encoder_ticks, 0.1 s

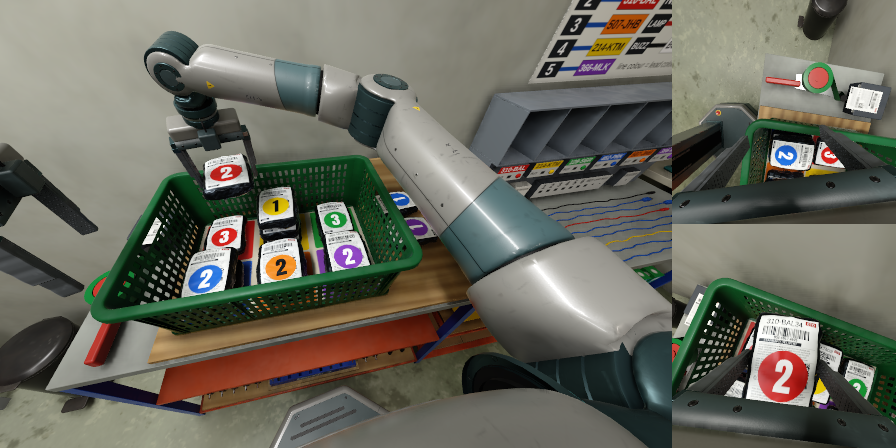R joints 98 3 -82 75 -98 95 66, 689 86 262, 25 2 -97, 9 -100 1, 119. L joints 124 59 -105 121 -68 93 -19, 480 316 289, 1 -1 -100, 98 18 1, 128. Torso joints 629. Base. Head -18 46. Camera 133 -23 595, 66 -22 -72, -31 -95 0
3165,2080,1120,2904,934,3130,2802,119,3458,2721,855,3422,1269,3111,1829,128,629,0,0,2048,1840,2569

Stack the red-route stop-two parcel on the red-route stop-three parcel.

3163,1976,1102,2792,910,3127,2899,109,3477,2822,859,3420,1255,3180,1634,128,628,0,0,2048,1842,2569
